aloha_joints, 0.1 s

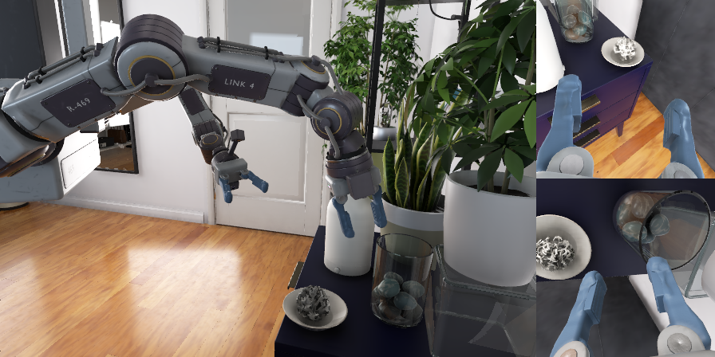R joints 122 20 26 54 45 -40 51, 567 -333 813, 30 -4 -95, 94 -14 31, 37. L joints 117 8 36 103 -27 12 -73, 417 -101 804, 31 -88 -36, -95 -29 -11, 72. Torso joints 274. Base. Camera 301 -777 1023, 23 94 -27, 97 -23 1
[2.048, 0.132, 0.635, 1.806, -0.464, 0.204, -1.282, 1.00, 2.122, 0.357, 0.457, 0.948, 0.787, -0.702, 0.898, 0.51, 0.274, 0.000, 0.000, 0.000]

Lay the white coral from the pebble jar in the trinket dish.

[2.049, 0.132, 0.635, 1.807, -0.463, 0.205, -1.281, 1.00, 2.404, 0.519, 0.523, 1.390, 0.921, -0.545, 0.944, 0.86, 0.274, 0.000, 0.000, 0.000]
